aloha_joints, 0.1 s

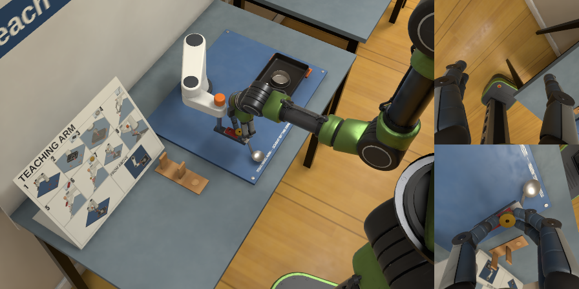R joints 15 -5 90 -20 -49 -147, 467 -351 898, 0 0 -100, -77 63 0, 23, tips 0 -21 146, 12 20 147, -12 20 147. L joints 32 15 75 46 -86 85, 551 403 958, 14 -3 -99, 51 -85 10, 126, tips 0 75 145, 12 -74 147, -12 -74 147. Torso joints 827. Base. Camera 248 507 2092, 18 -54 -82, -94 -33 1
[0.558, 0.255, 1.303, 0.805, -1.496, 1.479, 1.00, 0.000, 0.075, 0.145, 0.012, -0.074, 0.147, -0.012, -0.074, 0.147, 0.258, -0.088, 1.564, -0.356, -0.856, -2.562, 0.18, 0.000, -0.021, 0.146, 0.012, 0.020, 0.147, -0.012, 0.020, 0.147, 0.827, 0.000, 0.000, 0.000]

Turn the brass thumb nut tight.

[0.558, 0.255, 1.302, 0.805, -1.496, 1.478, 1.00, 0.000, 0.075, 0.145, 0.012, -0.074, 0.147, -0.012, -0.074, 0.147, 0.220, -0.069, 1.542, -0.514, -0.965, -2.266, 0.04, 0.000, -0.013, 0.143, 0.012, 0.014, 0.145, -0.012, 0.014, 0.145, 0.827, 0.000, 0.000, 0.000]
